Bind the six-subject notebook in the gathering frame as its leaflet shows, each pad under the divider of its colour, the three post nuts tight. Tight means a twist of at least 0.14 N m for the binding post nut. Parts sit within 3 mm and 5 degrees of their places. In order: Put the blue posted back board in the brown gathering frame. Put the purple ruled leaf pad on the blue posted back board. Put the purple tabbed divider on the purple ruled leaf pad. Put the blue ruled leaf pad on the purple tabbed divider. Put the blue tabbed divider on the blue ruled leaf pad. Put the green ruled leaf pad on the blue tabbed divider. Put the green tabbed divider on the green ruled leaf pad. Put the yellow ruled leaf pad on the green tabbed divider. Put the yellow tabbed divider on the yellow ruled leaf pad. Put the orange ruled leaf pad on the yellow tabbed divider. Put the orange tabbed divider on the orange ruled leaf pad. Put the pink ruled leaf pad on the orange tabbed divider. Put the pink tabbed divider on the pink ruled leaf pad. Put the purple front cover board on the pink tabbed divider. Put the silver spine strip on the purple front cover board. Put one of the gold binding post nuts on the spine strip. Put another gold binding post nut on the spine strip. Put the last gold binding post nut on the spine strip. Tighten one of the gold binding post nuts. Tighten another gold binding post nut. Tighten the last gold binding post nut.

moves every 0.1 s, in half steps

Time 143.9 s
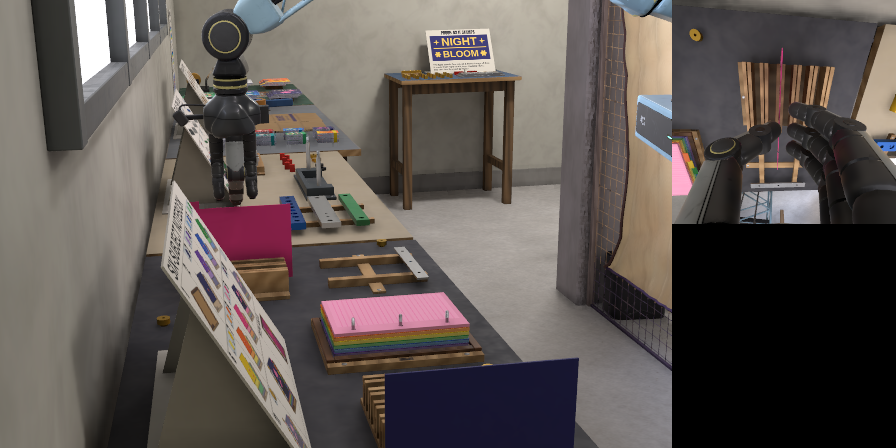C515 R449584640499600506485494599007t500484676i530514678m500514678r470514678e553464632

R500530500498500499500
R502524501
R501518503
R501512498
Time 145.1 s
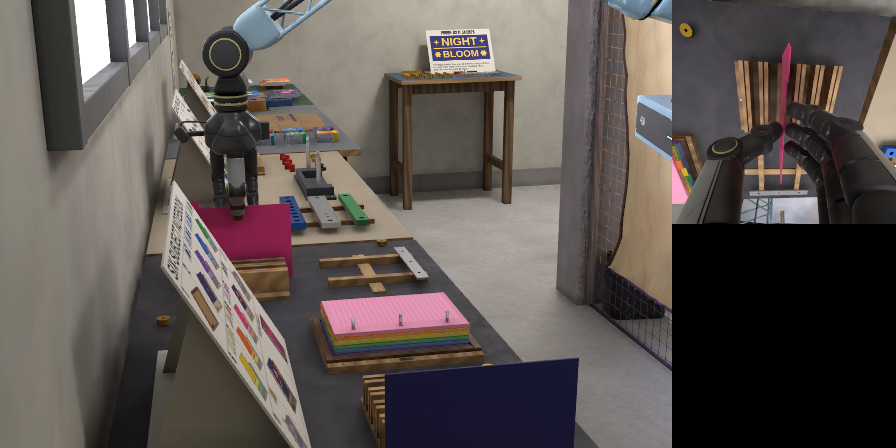C515 R450592640499600505485494599000t500487676i530511678m500511678r470511678e551467632

R500496500t500501500i500499500m500499500r500499500
R500478500t500507496i500496498m500496498r500496498
R503454499t500515492i500492496m500492496r500492496
R513432492t500520489i500489495m500489495r500489495
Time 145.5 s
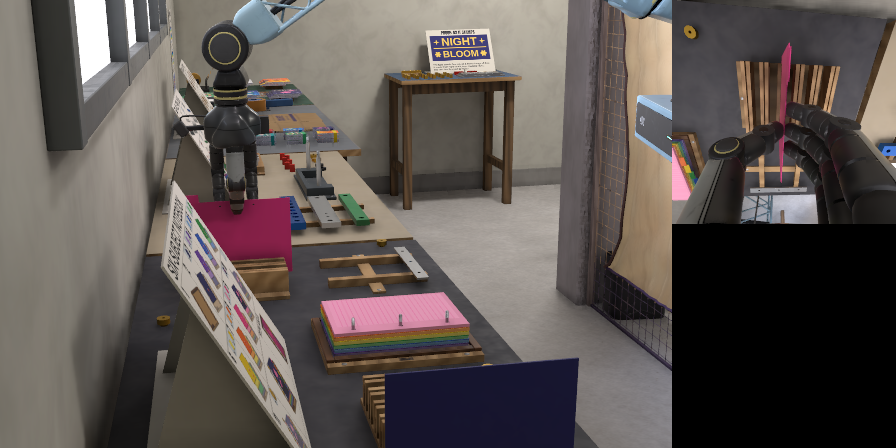C515 R450588640499600506485494599000t500489675i530509678m500509678r470509678e552465632

R528428480493500500500
R554456459472500495500
R576492445449500490500
R588518439436500488500
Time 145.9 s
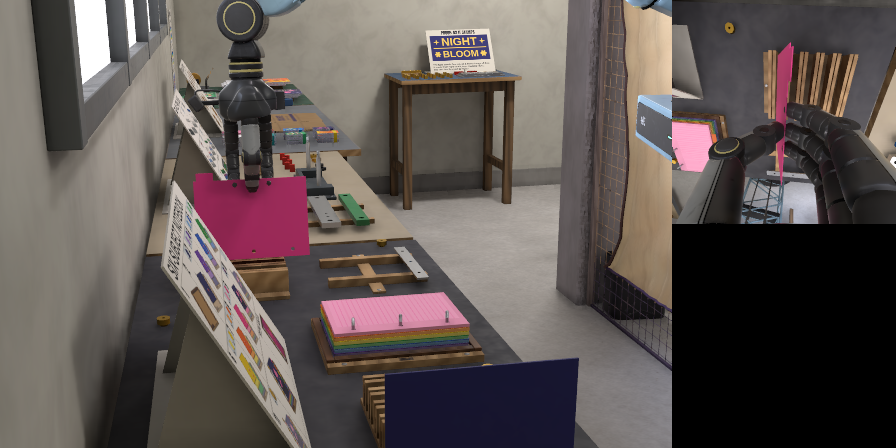C515 R460579632502599488485512598000t500490674i530508678m500508677r470508677e559453639

R589526432431500487500e517498628
R593528427430500489500
R593532427429500488500
R594538426429500488500
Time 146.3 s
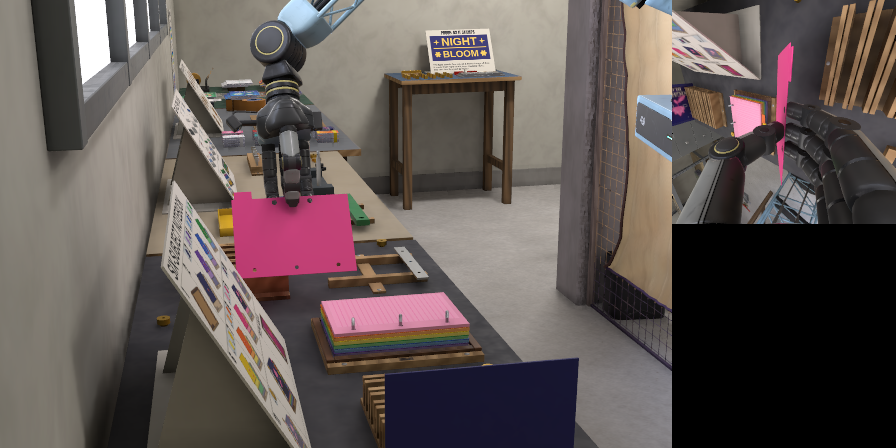C515 R478584616509583446487555582000t500490674i530508678m500508677r470508677e562455663

R593542423430500489500
R592542422433500488500
R588542424437502489500
R581542427443502491500e486612582
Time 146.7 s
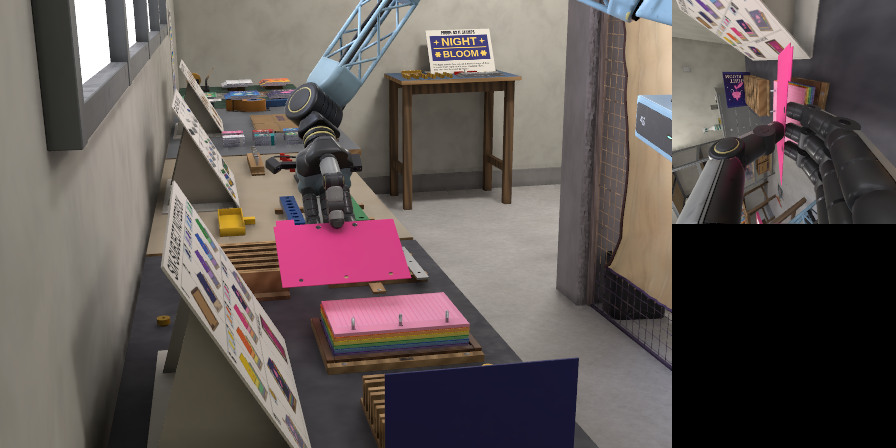C515 R497592600514551415492586551000t500490674i530508678m500508677r470508677e561472685

R575542432452500492500
R563538439467500495500
R552536448
R537530463
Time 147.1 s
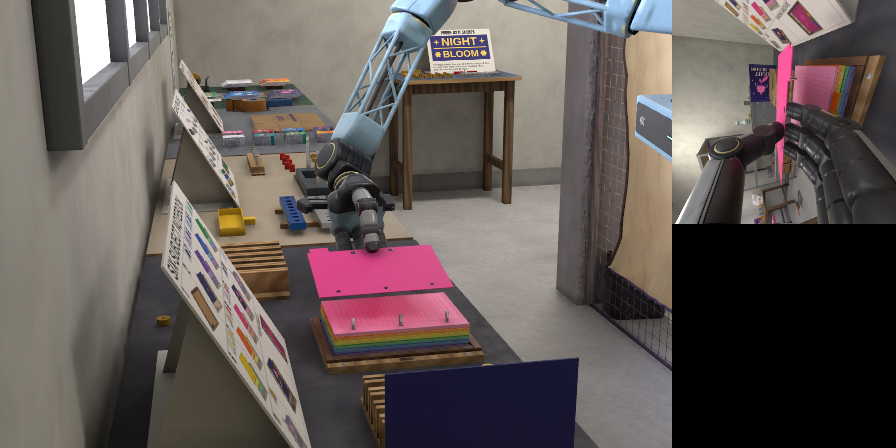C515 R510600587515530406496595529000t500490674i530508678m500508677r470508677e558488693

R526528472
R514520483
R506510494
hold
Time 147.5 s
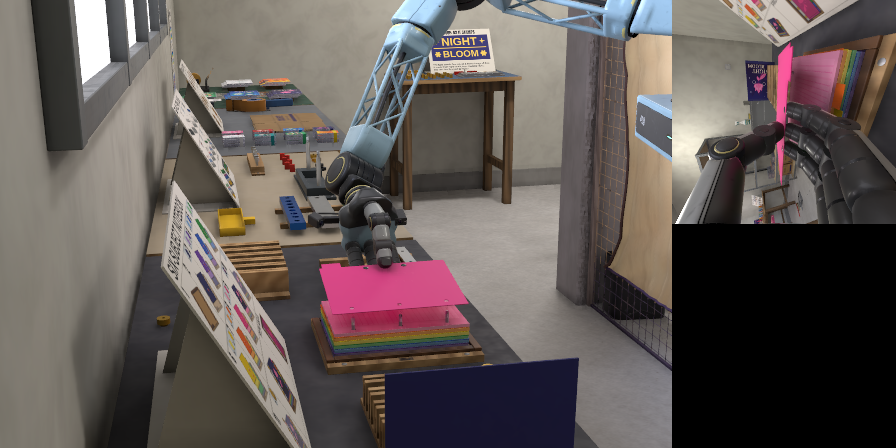C515 R514604583515529406496596529000t500490674i530508678m500508677r470508677e557492693

hold
hold
R501506503506500502500
R501512503511500502500
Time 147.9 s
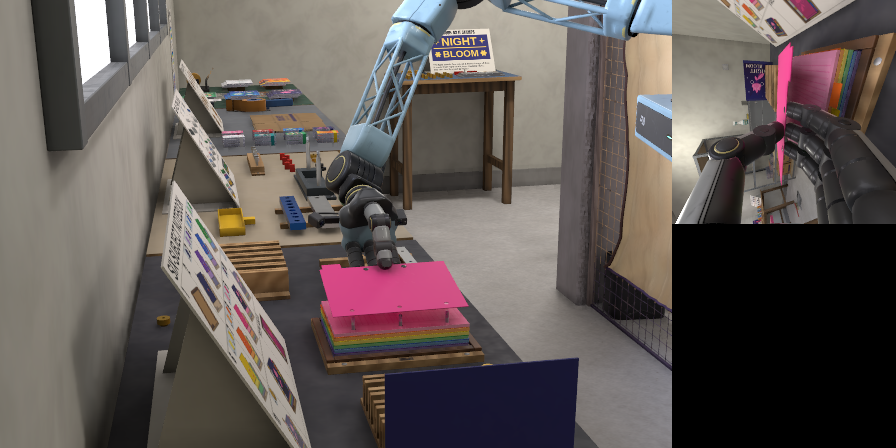C515 R514605583515532406495595532000t500490674i530508678m500508677r470508677e557491693

R501514503
R500512500
R500510500
R501508498
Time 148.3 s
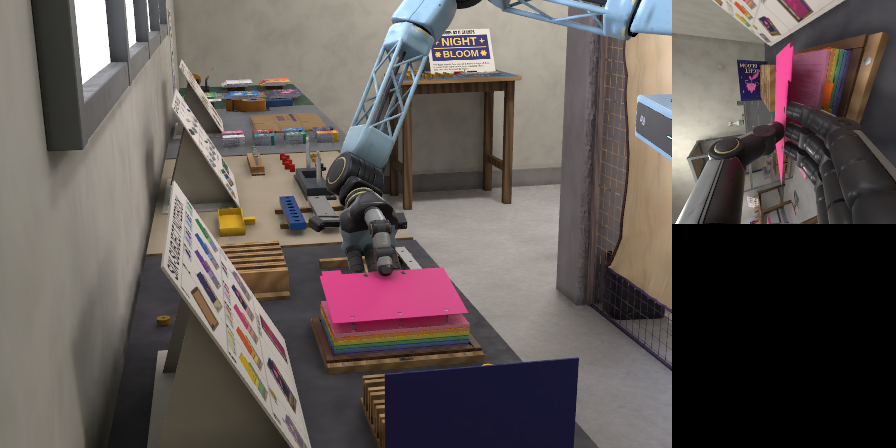C515 R514607583515534407495594534000t500490674i530508678m500508677r470508677e556491692

R501508498
R503508499
R501508498
R501506498
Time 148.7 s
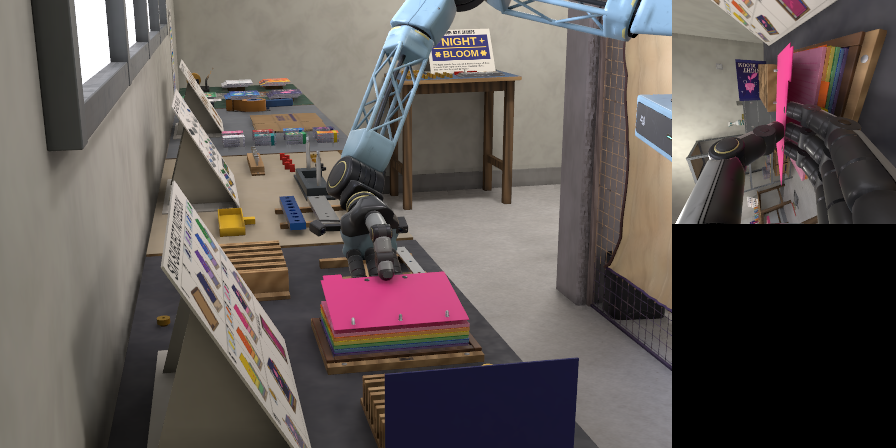C515 R514609583515534407495594534000t500490674i530508678m500508677r470508677e556492692

R498504499
R500502500
hold
hold
Rt500514494i500492497m500492497r500492497
